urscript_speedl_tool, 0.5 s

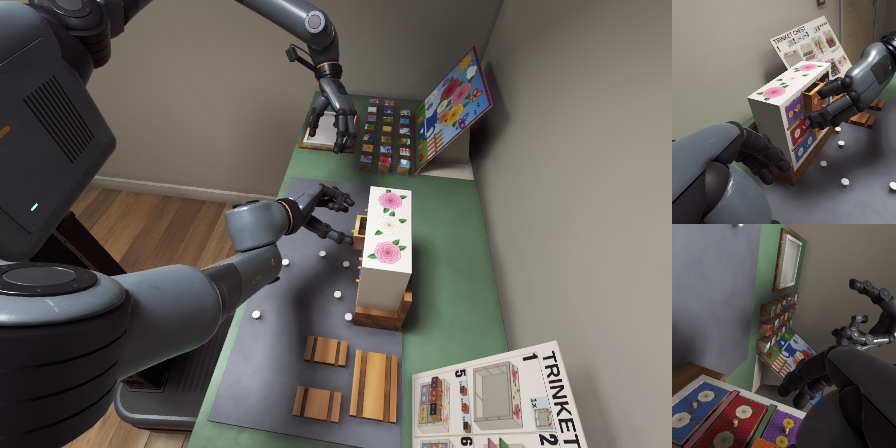R 30 519 437, 88 48 1, -2 3 100, 78, tips 17 -3 123, 28 92 125, 6 92 125, -13 40 66. L -16 478 660, -28 91 -31, -73 0 69, 74, tips 17 -2 123, 28 -92 125, 6 -92 125, -13 -40 66. Base. Camera 719, 1 77 64, 100 -2 0

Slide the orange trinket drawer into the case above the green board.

speedl(in_tool([-0.019, -0.006, 0.035, 0.00, 0.00, 0.00]), a=5) # right
rq_move(87) # right
set_thumb([-0.001, 0.008, 0.001]) # right
set_index([0.000, 0.000, 0.000]) # right
set_middle([0.000, 0.000, 0.000]) # right
set_ring([0.000, 0.000, 0.000]) # right
speedl(in_tool([0.000, 0.000, 0.000, 0.00, 0.00, 0.00]), a=5) # left
rq_move(58) # left
set_thumb([0.000, 0.000, 0.000]) # left
set_index([0.000, 0.000, 0.000]) # left
set_middle([0.000, 0.000, 0.000]) # left
set_ring([0.000, 0.000, 0.000]) # left
set_base([0.000, 0.000, -0.002])
